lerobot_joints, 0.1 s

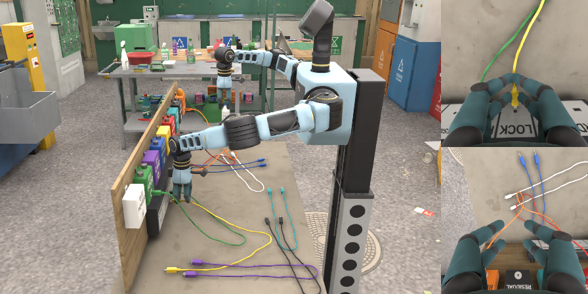R joints 95 79 -83 119 -84 100 130, 402 -326 1117, 1 0 -100, -1 100 0, 31, tips 19 -24 131, 19 23 131, -19 23 131, -19 -24 131. L joints 87 28 -111 77 -89 66 137, 536 149 908, 2 0 -100, 4 100 0, 0, tips 18 2 130, 19 -7 131, -19 -10 130, -19 12 130. Torso joints 782. Base. Camera 333 1379 1657, 5 -91 -40, -100 -5 -1
{"right_j1.pos": 94.8, "right_j2.pos": 78.6, "right_j3.pos": -82.5, "right_j4.pos": 118.8, "right_j5.pos": -83.8, "right_j6.pos": 99.6, "right_j7.pos": 130.4, "right_grip.pos": 27, "right_thumb_x.pos": 18.6, "right_thumb_y.pos": -23.5, "right_thumb_z.pos": 131.2, "right_index_x.pos": 18.6, "right_index_y.pos": 23.2, "right_index_z.pos": 130.8, "right_middle_x.pos": -18.6, "right_middle_y.pos": 23.2, "right_middle_z.pos": 131.1, "right_ring_x.pos": -18.6, "right_ring_y.pos": -23.7, "right_ring_z.pos": 130.9, "left_j1.pos": 86.9, "left_j2.pos": 28.4, "left_j3.pos": -111.4, "left_j4.pos": 77.4, "left_j5.pos": -88.8, "left_j6.pos": 66.2, "left_j7.pos": 137.1, "left_grip.pos": 0, "left_thumb_x.pos": 18.4, "left_thumb_y.pos": 1.7, "left_thumb_z.pos": 130.1, "left_index_x.pos": 18.6, "left_index_y.pos": -6.9, "left_index_z.pos": 131.0, "left_middle_x.pos": -18.6, "left_middle_y.pos": -10.0, "left_middle_z.pos": 130.3, "left_ring_x.pos": -18.6, "left_ring_y.pos": 11.7, "left_ring_z.pos": 130.4, "t1.pos": 782.2, "forward.pos": 0.0, "left.pos": 0.0, "turn_left.pos": 0.0}

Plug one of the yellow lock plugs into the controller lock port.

{"right_j1.pos": 94.8, "right_j2.pos": 78.6, "right_j3.pos": -82.5, "right_j4.pos": 118.8, "right_j5.pos": -83.8, "right_j6.pos": 99.6, "right_j7.pos": 130.4, "right_grip.pos": 28, "right_thumb_x.pos": 18.6, "right_thumb_y.pos": -24.4, "right_thumb_z.pos": 131.0, "right_index_x.pos": 18.6, "right_index_y.pos": 23.6, "right_index_z.pos": 130.9, "right_middle_x.pos": -18.6, "right_middle_y.pos": 23.0, "right_middle_z.pos": 131.1, "right_ring_x.pos": -18.6, "right_ring_y.pos": -23.4, "right_ring_z.pos": 130.8, "left_j1.pos": 86.5, "left_j2.pos": 27.3, "left_j3.pos": -111.0, "left_j4.pos": 74.9, "left_j5.pos": -88.7, "left_j6.pos": 65.9, "left_j7.pos": 135.9, "left_grip.pos": 0, "left_thumb_x.pos": 18.3, "left_thumb_y.pos": -32.9, "left_thumb_z.pos": 99.4, "left_index_x.pos": 18.6, "left_index_y.pos": 41.1, "left_index_z.pos": 79.0, "left_middle_x.pos": -18.6, "left_middle_y.pos": 37.5, "left_middle_z.pos": 81.6, "left_ring_x.pos": -18.6, "left_ring_y.pos": -36.0, "left_ring_z.pos": 82.7, "t1.pos": 782.2, "forward.pos": 0.0, "left.pos": 0.0, "turn_left.pos": 0.0}
